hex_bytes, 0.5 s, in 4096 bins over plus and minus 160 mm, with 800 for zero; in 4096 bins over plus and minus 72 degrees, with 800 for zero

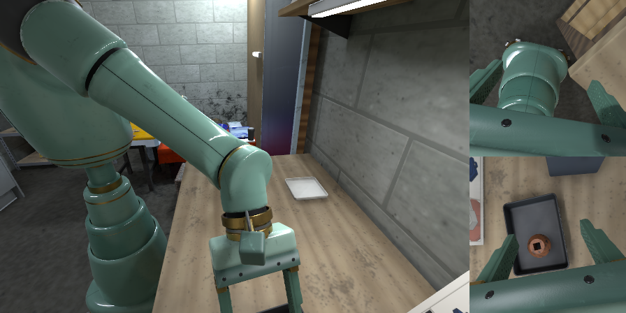R 32 329 145, 14 85 -51, -96 0 -27, 80. L -252 418 906, 0 100 0, 56 0 -83, 110. Base. Camera 473, -1 46 89, 100 3 0

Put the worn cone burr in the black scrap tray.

done
